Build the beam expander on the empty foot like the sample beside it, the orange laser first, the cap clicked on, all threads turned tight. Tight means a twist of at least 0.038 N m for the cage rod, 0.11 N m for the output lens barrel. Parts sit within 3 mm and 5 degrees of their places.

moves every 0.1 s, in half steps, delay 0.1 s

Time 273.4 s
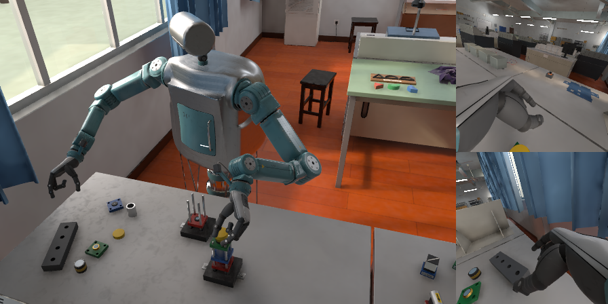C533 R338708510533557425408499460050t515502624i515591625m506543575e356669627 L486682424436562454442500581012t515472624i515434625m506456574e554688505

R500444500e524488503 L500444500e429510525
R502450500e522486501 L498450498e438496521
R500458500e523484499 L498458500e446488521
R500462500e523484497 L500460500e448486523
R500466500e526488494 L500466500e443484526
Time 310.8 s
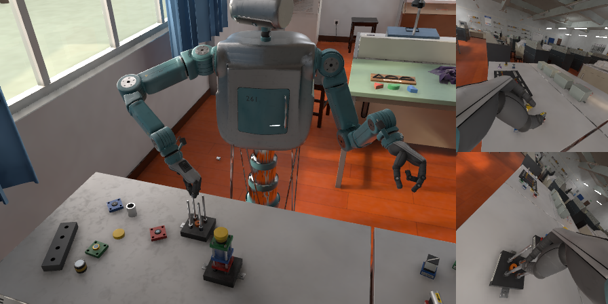C533 R460704494499600500583501445000t519538624i516555626m507544563e404635563 L621667452468562428409500541012t515472624i515434625m506456574e613686553

R498500498500404500500t494509497
R498500498500394500500
R498500498500386500500e564510416
R500500498502382500500
R501498496502382502500
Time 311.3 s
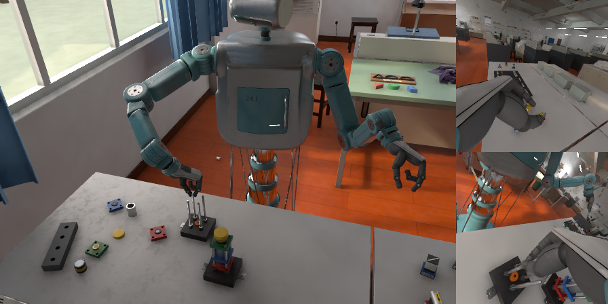C533 R459704495501600499595500532000t520541623i516554626m507545562e417638545 L621667453468562428409500541012t515472624i515434625m506456574e613686553

R501498494500382502500t492506497i503487495
R503498495500382502500t496507498i502489496e580488434
R505498495500380502500
R507496495500380502500
R507496495502410502500
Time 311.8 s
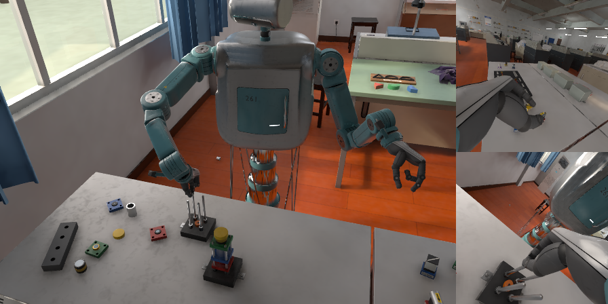C533 R459704495501600500518500598000t521544623i517552625m507545562e434637531 L621667452468562428409500541012t515472624i515434625m506456574e613686553

R507496497502456502500
hold
R509498498
Ri502489496
Rt494503499i501491497m500500501
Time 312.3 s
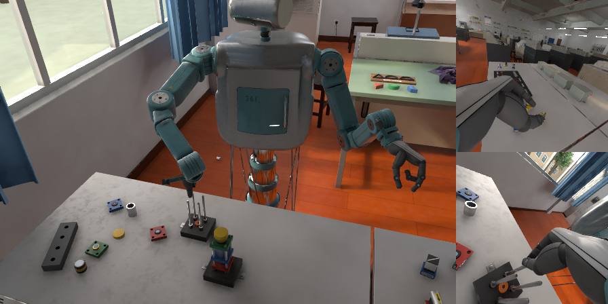C533 R459704495500600500488500599000t522545623i517553625m507545562e437636530 L621667452468562428409500541012t515472624i515434625m506456574e613686553

Rt494496500i500499499m500498504
Rt494489502i499507500m500499506
Rt493488502i499509500m499499509
Rt492486502i499509500
Rt492489501i499505500m500500505
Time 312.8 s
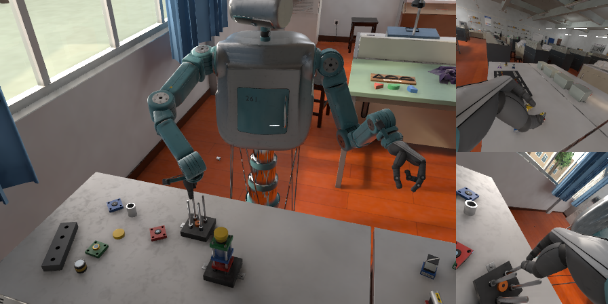C533 R460704494501600500488500599003t516534624i516560625m506543571e437636529 L621667452468562428409500541012t515472624i515434625m506456574e613686553

Rt498496500
Rt501500500m500500502
R500500500500530500500t502503500e491496504
R500500500500576500500t501502500
R498500500500606500500
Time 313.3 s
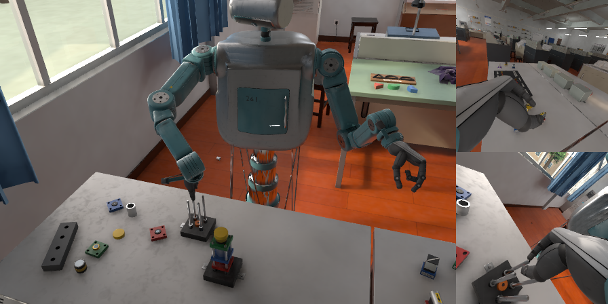C533 R460704494500600500513500599006t515532625i515562625m506543574e435636531 L621667452468562428409500541012t515472624i515434625m506456574e613686553

R498500500500616500500
R498500500500616500500e426506555
R500500500500616500500i500499500
R500500500500616500500
R500498500498618498500e424496583
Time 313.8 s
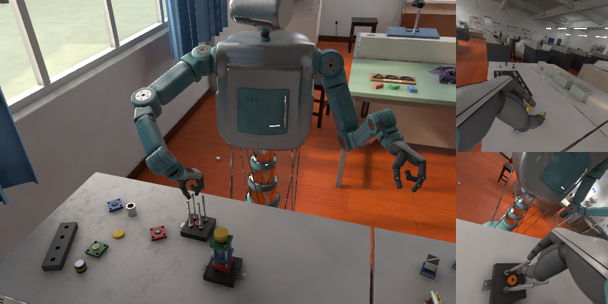C533 R460704494499600500593501537006t515532624i515562625m506543574e416639546 L621667452468562428409500541012t515472624i515434625m506456574e613686552

R498498500498614498500
R498500502498610498500
R500502502498602500500
R502500500498588500500e469476546
R502498500500578498500
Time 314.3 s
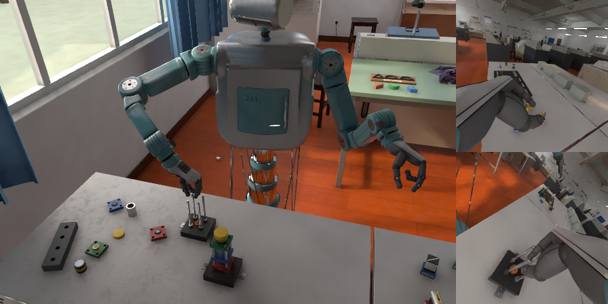C533 R459704494499600500584501446006t515532625i515561625m506543574e403634563 L621667452468562428409500541012t515472624i515434625m506456574e613686553

R502500502500576498500e489510530
R503500503500578498500e496542534
R502500500500580500500e508564528
R498500498498588500500e518572518
R497500497498602500500
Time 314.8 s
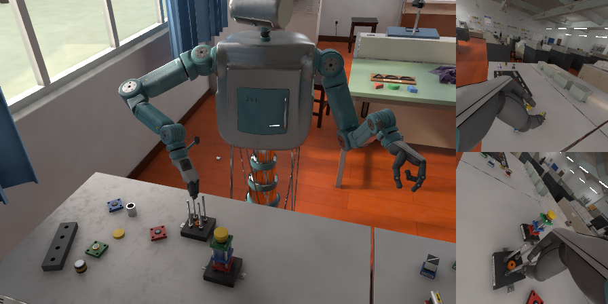C533 R460704495500600501528501404006t515532625i515561625m506543574e404645570 L621667452468562428409500541012t515472624i515434625m506456574e613686553

R497500497500614500500
R498498498500618502500
R500500500500598502500
R502500500500554502500
hold
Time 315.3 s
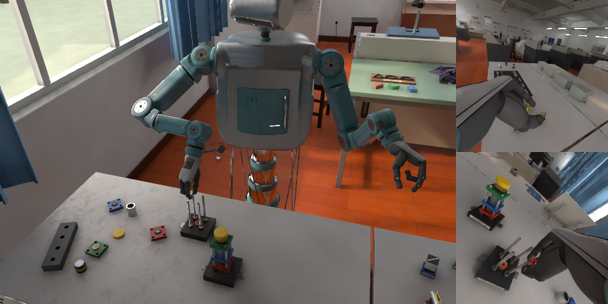C533 R459704494501600500447500415006t515532625i515561625m506543574e414658563 L621667452468562428409500541012t515472624i515434625m506456574e613686553

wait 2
R500500500
hold
Rt500497500i500504500
R500502502498504498500
R498502502495508495500t500497500
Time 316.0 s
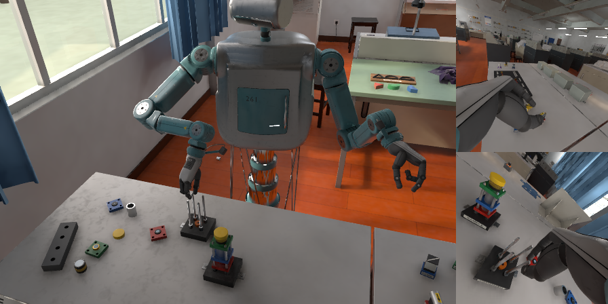C533 R459704494501600500444500417009t515530625i516563625m506543574e416659562 L621667452468562428409500541012t515472624i515434625m506456574e613686553

R497502503493514492500
R497502503490520488500
R497504505489524485500
R497502505487526485500
R498504508485528486500
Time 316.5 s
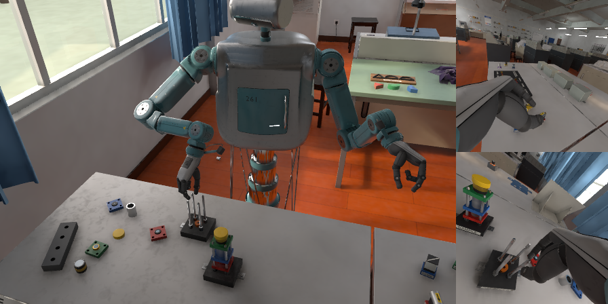C533 R459704495511599490430500428011t515528625i516565625m506543574e415662566 L621667452468562428409500541012t515472624i515434625m506456574e613686553

R496504507483528486500
R496504507483528486500
R499504506484528488500
R499504506486524491500
R499514506487520493500
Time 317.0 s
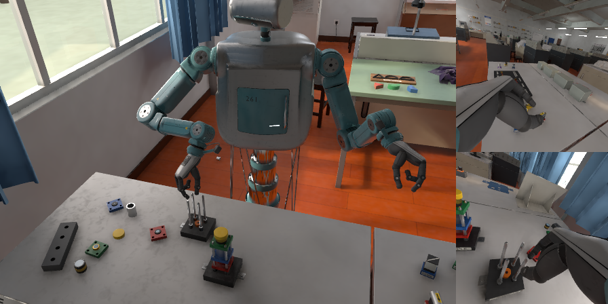C533 R458705496517594472415500448011t515528625i516565625m506543574e416666571 L621667452468562428409500541012t515472624i515434625m506456574e613686553

R498532510493514496500e505510513
R497550514497510497500
R495564515498508500500
R494572517500506500500
R492570517500506500500
